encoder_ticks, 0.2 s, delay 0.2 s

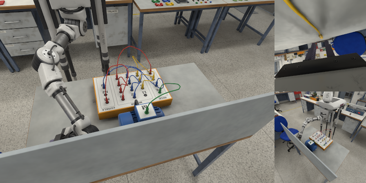R joints 26 96 -124 61 77 -107 -42, 824 -188 39, -27 -79 -55, 95 -32 -1, 30. Torso joints 606. Base. Camera 1209 53 746, -63 23 -74, 29 96 5
2348,3145,633,2740,2926,827,1572,30,606,0,0,2048

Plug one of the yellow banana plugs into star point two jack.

2361,3124,622,2748,2894,868,1566,24,606,0,0,2048
